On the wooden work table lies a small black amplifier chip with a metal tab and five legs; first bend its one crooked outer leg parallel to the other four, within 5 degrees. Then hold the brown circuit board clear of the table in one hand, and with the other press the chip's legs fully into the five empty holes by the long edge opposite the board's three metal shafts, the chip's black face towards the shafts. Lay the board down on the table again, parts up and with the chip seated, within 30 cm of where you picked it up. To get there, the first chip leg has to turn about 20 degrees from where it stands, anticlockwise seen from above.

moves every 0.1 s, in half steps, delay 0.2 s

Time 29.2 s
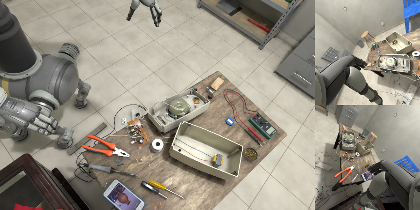C558 R431642315500600500599500487081t513490603i518589604m503590605r489590602l476588586e331605326 L502613401500600500401500513081t513510603i518411604m503410605r489410602l476412586e477584483

hold
Rm500499500
Ri498500500m500484499r500491501l500498501
Ri496500500m500463488r500464495l502480506
Ri496500500m501454468r502447472l505455497
Rm502466464r502458456l506449473
Rm501486474r502482464l503470461
Rl502491469
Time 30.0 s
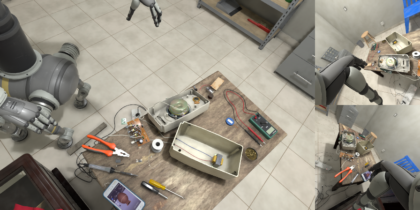C558 R431642315500600500599500487061t513490603i514588604m505538572r491534567l482534572e331605326 L502613401500600500401500513081t513510603i518411604m503410605r489410602l476412586e477584483

Rm500499494l500500489
Rr500500496l501500496
Rr500500498 Lm500501500
Rr500500498 Li498500500m500516499r500509501l500502501
Rl500500499 Li497500500m500537488r500536496l502520506
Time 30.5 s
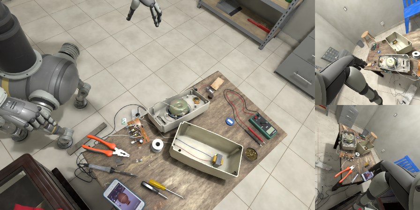C558 R431642315500600500599500487060t513489603i513588604m505536563r492533557l482532551e331605326 L502613401500600500401500513081t513510603i518411604m503411605r489410602l476412586e477584483

Li496500500m501546468r502553473l505545497
Li497500500m502534464r502542457l506551473
Lm501514474r502519463l503531461
Lr501503482l501509472
Lm500501494l500499487
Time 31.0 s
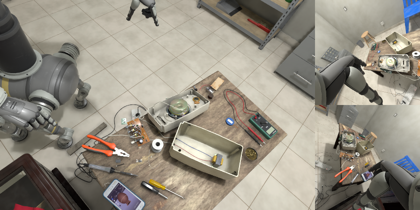C558 R431642315500600500599500487060t513489603i513588604m505536563r492533556l482533550e331605326 L502613401500600500401500513061t513510603i513411604m505463569r491467563l482468564e477584483

Ri499499500 Lr500499496l501499495
R509502503500504500500t500504501i499496501 Lt500497501i500503501
R523506507500512500500t500507501i500493499 Lt500493501i500507501
R540510513501520503500t500509499i500493494 Lt500490501i500510501
R555514518503528503500t500509494i500491490 Lt500489500i500510500
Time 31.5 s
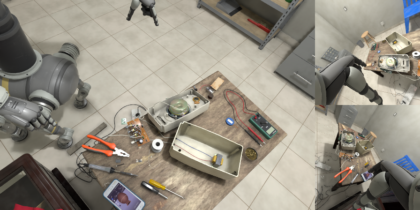C558 R433642316500600500599500483053t513493604i513582606m505536563r492533556l482533550e333607326 L502613401500600500401500513056t513507604i513415605m505464563r492466556l482467550e477584483

R565516520501534503500t500510489i500492488 Lt500490500i500509500
R567516521501536503500t500510488i500491491 Lt500490500i500510500
R567516521501534503500t500510492i501491496 Lt500489500i500510500
R567516521501534503500t500511496i501491499 Lt500489500i500511500
R566516523502534501500t501510499i501495500 Lt500490500i500511500
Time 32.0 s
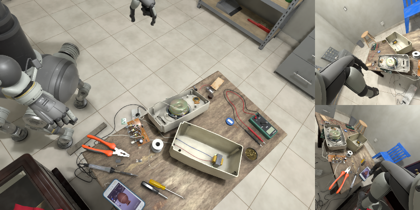C558 R450646321497600502589503455029t513510592i513566592m505536563r492533556l482533550e355626328 L502613401500600500401500513031t513491605i513431605m505464563r492466556l482467550e477584483

R566516523504534501500t501509500i500495500 Lt500492500i500511500
R567516521503534503500t500502500i500499499r500501499 Lt500492500i500504500
R567516521501534503500t500502498i501493497m500500498r500501498l500500499 Lt500497500i500504500
R566516523501534503500t500495499i500498500m501500500r500501500l500501500 Lt500496500
R566516523501534503500t500499500i500498501 Lt500496499i500506499m500500499r500500499
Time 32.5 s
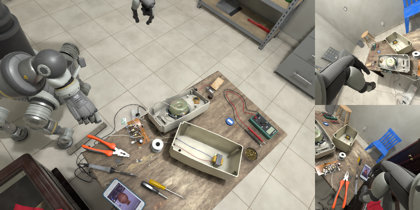C558 R470651328496600506567506426014t514520590i514557590m505536562r492534555l482533549e380637338 L502613401500600500401500513012t513478605i513444605m505464563r492466556l482467550e477584483

R561514520501530503500t501503501m500500501r500500501l500500501 Lt501486496i502515496m500500498r500500498l500500498
R549512516501524503500t501508498i501493497m500500499r500500499l500500499e563502521 Lt500498500i500502500m500499500r500500499l500501500
R536510511502518501500t502516494i503485492m500500497r500500497l500500498e544496502 Lt500503501i499495501m500500501r500500501
R523506507500512500500t500501500i500502501m500501500r500499500l501500500e526494493 Lt499506502r500500501l500500501
R512502502500508500500m500500501r500500501l500500501e515496493
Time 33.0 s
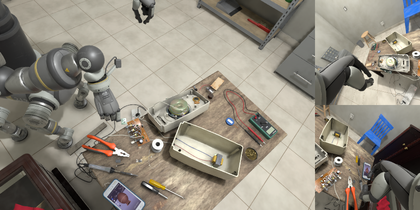C558 R483655332496600508549509413004t515527588i516549588m505536561r492534554l482533549e399639345 L502613401500600500401500513003t513472604i514450605m505463562r492466555l482468550e477584483

Rt499493503i498509504l500500501
R502502501 Lt500501500
hold
hold
R498510499 L500510500
R496530500501500503500e496522499 L503530499501500503500e511530498
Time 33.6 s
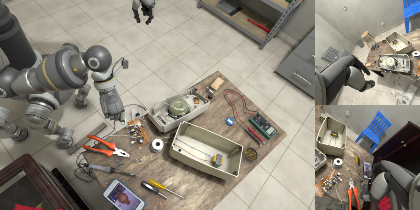C558 R485655333496600508546509412011t514523590i514556591m505536562r492534555l482533550e401638345 L502613401500600500401500513008t513476605i513446605m505464563r492466555l482467550e477584483

R496548500500500504500e501542498 L502548501500500504500e525556496
R500558500e501552498 L504560500e529570496
R502550501e501550498 L503552499500500500500e529566496
R498540499e501548496 L496540500e528560493
R501536498e503546497 L498534499e528558493
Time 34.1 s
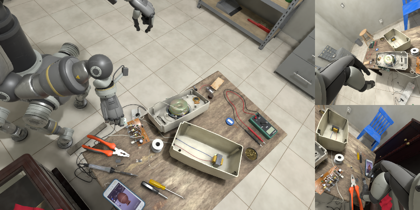C558 R484666333494599508546510412011t514523590i514556591m505536562r492534555l482533550e401648344 L502625401497600500401497513009t513476605i513446605m505464563r492466555l482467550e482598483

R504530500e506544496 L502528501499500497500e531554492
R504514500500500496500e511542493 L500512500500500496500e534544489
R504496500 L498496499
hold
hold
